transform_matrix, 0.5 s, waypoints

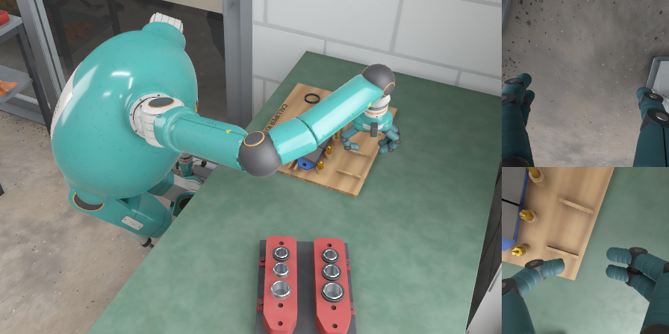R 600 -295 947, 10 18 -98, 99 -13 8, 46, tips 0 -32 129, 12 31 131, -12 31 131. L 85 353 217, 0 0 -100, 0 -100 0, 126, tips 0 75 145, 12 -74 147, -12 -74 147. Base. Camera 242 -1273 1812, 5 73 -68, 100 -7 0
right matrix: 0.116 0.988 0.103 0.600 0.975 -0.133 0.179 -0.295 0.190 0.079 -0.979 0.947; gripper: 0.046; thumb: 0.000 -0.032 0.129; index: 0.012 0.031 0.131; middle: -0.012 0.031 0.131
left matrix: 1.000 -0.001 -0.002 0.085 -0.001 -1.000 0.005 0.353 -0.002 -0.005 -1.000 0.217; gripper: 0.126; thumb: 0.000 0.075 0.145; index: 0.012 -0.074 0.147; middle: -0.012 -0.074 0.147
base: 0.000 0.000 0.000

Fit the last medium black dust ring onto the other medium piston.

right matrix: 0.100 0.981 0.166 0.683 0.950 -0.143 0.278 -0.108 0.296 0.130 -0.946 0.935; middle: -0.012 0.032 0.131
left matrix: 1.000 -0.001 -0.002 0.085 -0.001 -1.000 0.005 0.354 -0.002 -0.005 -1.000 0.217
